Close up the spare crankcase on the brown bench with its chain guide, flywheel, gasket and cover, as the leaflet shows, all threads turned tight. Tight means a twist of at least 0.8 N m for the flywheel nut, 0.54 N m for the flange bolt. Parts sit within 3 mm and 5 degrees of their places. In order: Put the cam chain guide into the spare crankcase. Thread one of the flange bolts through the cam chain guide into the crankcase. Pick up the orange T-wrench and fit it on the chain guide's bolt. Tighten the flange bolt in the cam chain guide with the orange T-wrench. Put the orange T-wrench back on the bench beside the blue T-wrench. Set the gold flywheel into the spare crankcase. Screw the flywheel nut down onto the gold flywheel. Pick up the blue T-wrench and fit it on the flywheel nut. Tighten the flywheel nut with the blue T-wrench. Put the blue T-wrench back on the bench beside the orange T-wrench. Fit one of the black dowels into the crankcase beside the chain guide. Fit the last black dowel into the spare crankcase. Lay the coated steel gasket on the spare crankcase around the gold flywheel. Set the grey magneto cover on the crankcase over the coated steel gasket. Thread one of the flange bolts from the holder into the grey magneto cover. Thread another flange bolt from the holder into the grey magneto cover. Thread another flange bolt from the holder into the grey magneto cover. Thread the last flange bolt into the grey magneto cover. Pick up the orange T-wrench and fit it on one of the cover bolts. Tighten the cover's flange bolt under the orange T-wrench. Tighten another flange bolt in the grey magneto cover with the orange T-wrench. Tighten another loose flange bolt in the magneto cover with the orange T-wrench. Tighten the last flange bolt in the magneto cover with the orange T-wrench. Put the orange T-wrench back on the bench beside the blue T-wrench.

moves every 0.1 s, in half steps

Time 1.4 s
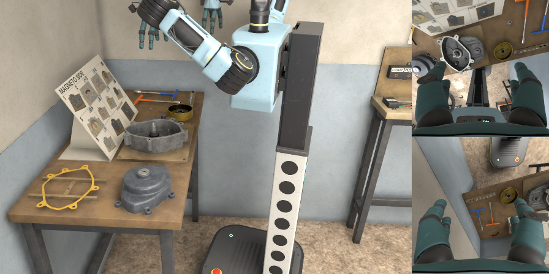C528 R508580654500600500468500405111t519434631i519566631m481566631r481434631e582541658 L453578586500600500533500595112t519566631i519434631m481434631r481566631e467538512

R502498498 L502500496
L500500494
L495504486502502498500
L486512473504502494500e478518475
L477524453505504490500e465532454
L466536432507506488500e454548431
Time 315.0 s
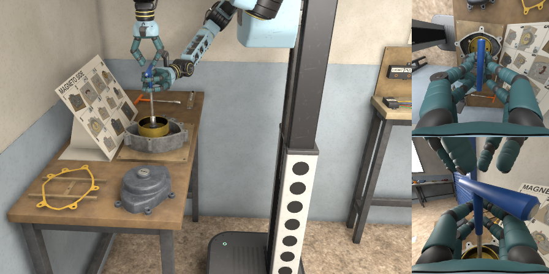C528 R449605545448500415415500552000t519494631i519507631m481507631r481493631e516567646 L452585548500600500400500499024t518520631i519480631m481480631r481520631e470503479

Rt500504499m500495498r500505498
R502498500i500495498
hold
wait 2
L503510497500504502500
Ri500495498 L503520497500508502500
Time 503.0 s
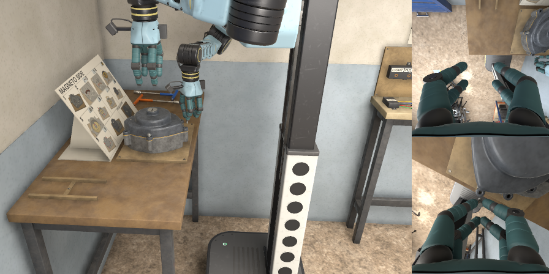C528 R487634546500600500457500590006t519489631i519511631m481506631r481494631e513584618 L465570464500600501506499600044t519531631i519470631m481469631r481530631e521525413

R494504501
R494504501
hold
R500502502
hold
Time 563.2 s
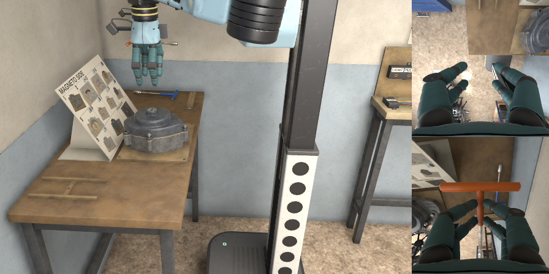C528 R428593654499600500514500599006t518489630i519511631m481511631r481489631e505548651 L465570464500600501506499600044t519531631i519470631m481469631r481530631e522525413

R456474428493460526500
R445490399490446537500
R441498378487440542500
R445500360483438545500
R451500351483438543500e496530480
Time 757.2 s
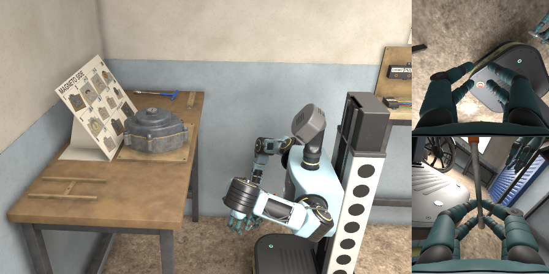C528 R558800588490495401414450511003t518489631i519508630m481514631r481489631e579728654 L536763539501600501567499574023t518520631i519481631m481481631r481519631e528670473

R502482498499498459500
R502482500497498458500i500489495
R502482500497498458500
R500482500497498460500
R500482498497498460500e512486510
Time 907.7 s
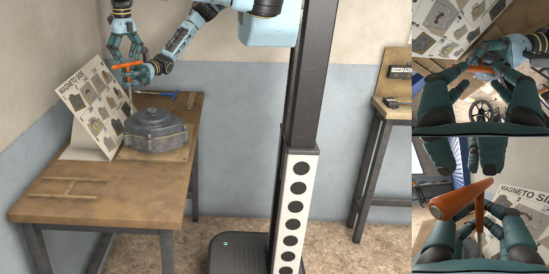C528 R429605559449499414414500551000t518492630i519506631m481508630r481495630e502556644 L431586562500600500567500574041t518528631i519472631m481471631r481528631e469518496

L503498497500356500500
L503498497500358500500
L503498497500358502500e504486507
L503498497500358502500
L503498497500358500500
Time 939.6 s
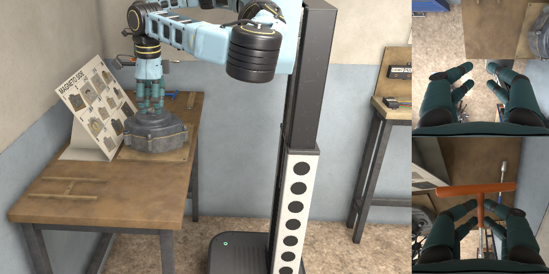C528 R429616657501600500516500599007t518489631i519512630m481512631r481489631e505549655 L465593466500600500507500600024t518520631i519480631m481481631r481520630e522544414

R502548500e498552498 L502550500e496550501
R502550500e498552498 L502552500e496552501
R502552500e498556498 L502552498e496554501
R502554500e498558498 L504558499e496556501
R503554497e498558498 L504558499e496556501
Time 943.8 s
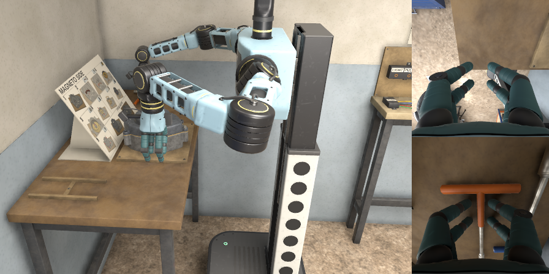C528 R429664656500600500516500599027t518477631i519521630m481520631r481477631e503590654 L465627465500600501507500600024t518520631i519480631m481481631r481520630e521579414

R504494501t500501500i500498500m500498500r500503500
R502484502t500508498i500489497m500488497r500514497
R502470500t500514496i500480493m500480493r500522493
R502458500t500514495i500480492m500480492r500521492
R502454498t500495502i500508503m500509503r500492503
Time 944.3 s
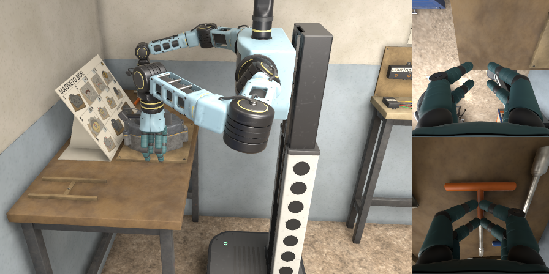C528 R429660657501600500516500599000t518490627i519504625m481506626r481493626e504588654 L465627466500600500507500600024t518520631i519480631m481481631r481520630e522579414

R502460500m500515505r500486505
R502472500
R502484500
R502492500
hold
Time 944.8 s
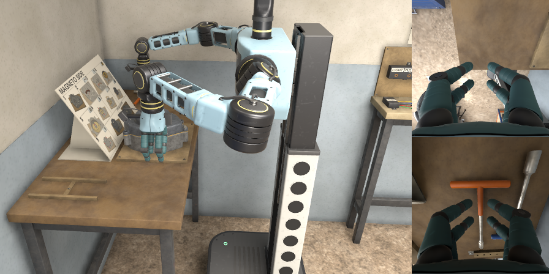C528 R429655657501600500516500599024t518479631i519520631m481520631r481480631e505586655 L465627466500600500507500600024t518520631i519480631m481481631r481520630e522579414

hold
hold
R516476490t500495500i500505500m500505500r500495500
R531454481500498500500e529476520
R557438463500496500500
R581434447
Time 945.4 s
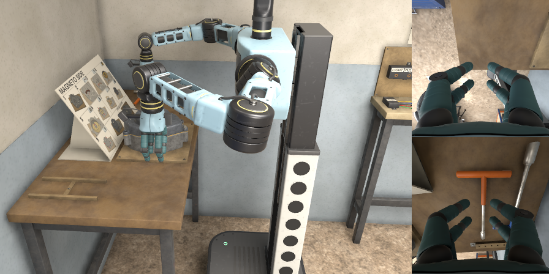C528 R435648653500600500515500599034t518475631i519525631m481525631r481475631e509583658 L465627466500600500507500600024t518520631i519480631m481481631r481520630e522579414

R602434433500494500500
R617434425500494498500
R624436420498494498500
R626440419497494497500
R620444422498494498500
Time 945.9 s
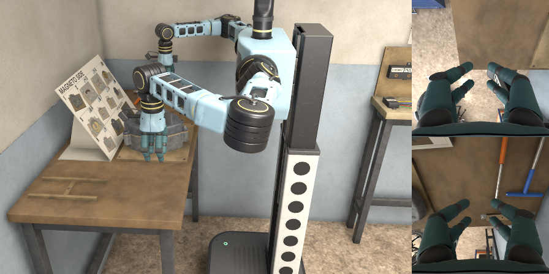C528 R459635637500600500510500599034t518474631i519525631m481525631r481475631e529581666 L465627465500600500507500600024t518520631i519480631m481481631r481520630e521579414

R613450428499494496500
R601456437
R584464447499496496500
R556478465
R529488481
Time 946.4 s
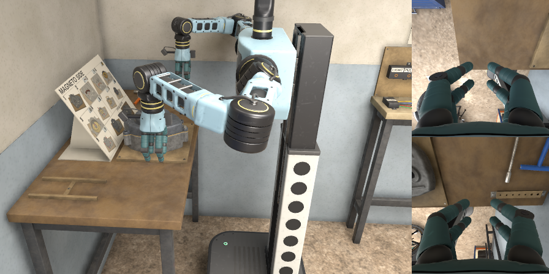C528 R476627626500600501508499600034t518474631i519525631m481525631r481475631e540580667 L465627465500600500507500600024t518520631i519480631m481481631r481520630e521579414

R511496494
hold
hold
hold
hold
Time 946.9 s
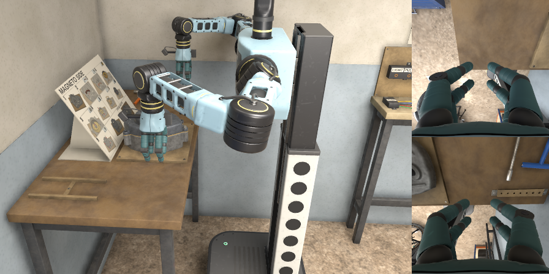C528 R477627625501600500507500600034t518474631i519525631m481525631r481475631e540580667 L465627465500600500507500600024t518520631i519480631m481481631r481520630e521579414

hold
hold
hold
hold
hold
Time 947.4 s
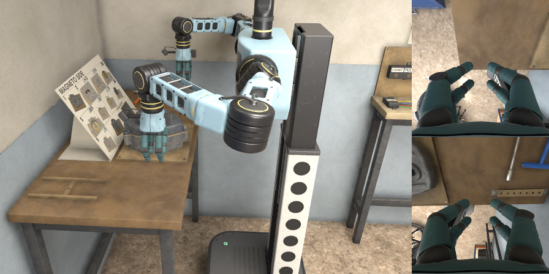C528 R477627625501600500507500600034t518474631i519525631m481525631r481475631e540580667 L465627465500600500507500600024t518520631i519480631m481481631r481520630e521579414

done
